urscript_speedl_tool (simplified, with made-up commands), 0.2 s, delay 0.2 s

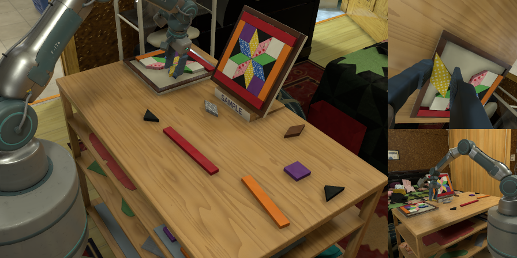R -76 750 1356, -19 96 21, -64 -28 71, 38. Base. Camera 840, 1 61 79, 100 -2 0

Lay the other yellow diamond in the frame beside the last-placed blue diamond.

speedl(in_tool([-0.017, 0.151, 0.100, 0.00, -0.07, 0.25]), a=5)
rq_move(160)
set_base([0.000, 0.000, 0.00])
